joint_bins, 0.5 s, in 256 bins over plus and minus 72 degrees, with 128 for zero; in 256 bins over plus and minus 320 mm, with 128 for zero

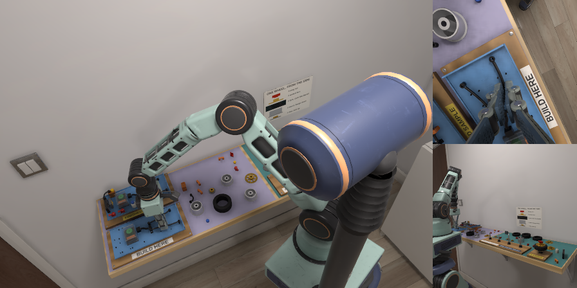R joints -9 40 32 95 -25 53 -7, 471 278 56, -1 -1 -100, -84 54 0, 4. Torso joints 353. Base. Camera -161 465 1005, 57 -43 -70, -68 -72 -11

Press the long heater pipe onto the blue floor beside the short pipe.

128 129 127 129 128 126 128 0 128 128 128 128
